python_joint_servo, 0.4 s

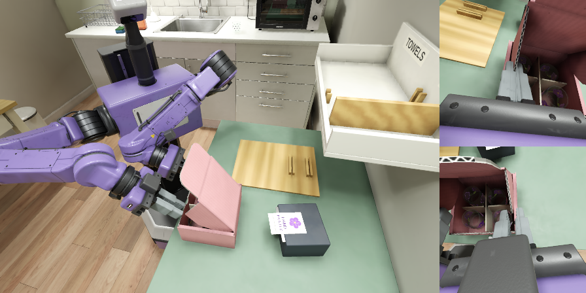R joints 133 64 63 119 -59 -54 16, 523 -142 943, 49 52 -70, 77 -64 6, 13. L joints 127 -13 71 96 27 149 80, 435 -22 904, 63 64 -45, 72 -69 2, 2. Torso joints 558. Base. Camera 838 -204 1418, -62 39 -68, 58 82 -6
right.servo_j([2.313, 1.111, 1.102, 2.077, -1.027, -0.950, 0.279])
right.gripper.move(0.013)
left.servo_j([2.219, -0.223, 1.232, 1.668, 0.465, 2.597, 1.395])
left.gripper.move(0.002)
torso.move(0.558)
base.move(0.000, 0.000, 0.000)

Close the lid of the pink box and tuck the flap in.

right.servo_j([2.287, 0.990, 1.252, 1.808, -0.635, -1.271, -0.157])
right.gripper.move(0.094)
left.servo_j([2.221, -0.228, 1.227, 1.666, 0.464, 2.599, 1.395])
left.gripper.move(0.000)
